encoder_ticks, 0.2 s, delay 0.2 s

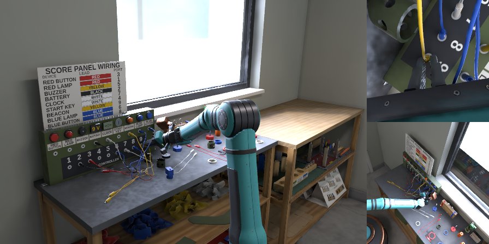R joints 16 9 110 90 43 -61, 854 -74 919, 81 47 -35, -10 70 71, 11. Camera -525 738 1508, 76 -58 -28, -61 -80 1
2233,2145,3299,3074,2535,1352,11

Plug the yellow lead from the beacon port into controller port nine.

2229,2150,3298,3090,2529,1339,0
